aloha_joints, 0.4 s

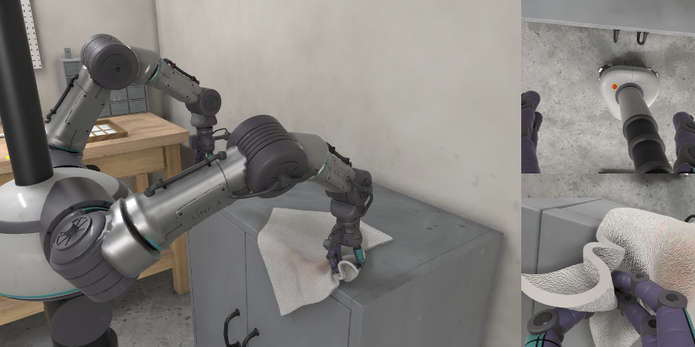R joints 122 15 21 70 -31 -56 -95, 433 -199 916, 4 0 -100, -36 93 -2, 0, tips 0 -7 95, 8 7 95, -8 1 97. L joints 154 -11 -7 99 16 -57 79, 343 171 1014, 0 0 -100, 0 -100 0, 83, tips 0 50 96, 8 -49 97, -8 -49 97. Torso joints 301. Camera -62 -667 1351, 52 78 -34, 83 -56 -1
[2.693, -0.197, -0.131, 1.729, 0.279, -0.999, 1.384, 1.00, 0.000, 0.050, 0.096, 0.008, -0.049, 0.097, -0.008, -0.049, 0.097, 2.126, 0.267, 0.358, 1.221, -0.545, -0.980, -1.655, 0.00, 0.000, -0.007, 0.095, 0.008, 0.007, 0.095, -0.008, 0.001, 0.097, 0.301]

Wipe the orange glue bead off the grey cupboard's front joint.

[2.693, -0.197, -0.130, 1.728, 0.279, -1.000, 1.384, 1.00, 0.000, 0.050, 0.096, 0.008, -0.049, 0.097, -0.008, -0.049, 0.097, 2.134, 0.231, 0.367, 1.247, -0.536, -0.965, -1.614, 0.00, 0.000, 0.024, 0.066, 0.008, -0.018, 0.078, -0.008, -0.028, 0.072, 0.301]
